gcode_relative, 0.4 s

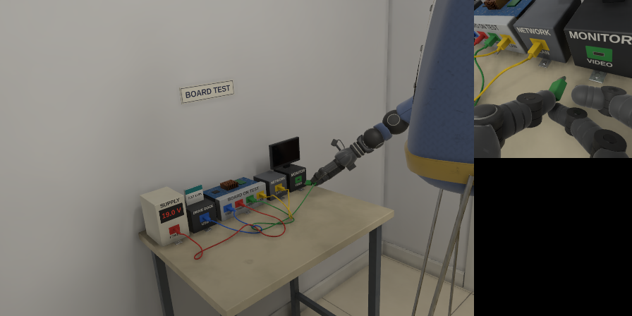R 640 -553 75, 71 40 -58, 21 -90 -37, 2, tips 0 -9 175, 15 27 160, -15 5 179. Base. Camera 53 648 585, 60 -74 -29, -79 -60 -10

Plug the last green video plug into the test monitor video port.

G91 G1 X5.2 Y-4.9 Z1.6 A7.1 B-0.5 C-0.7 S0.0
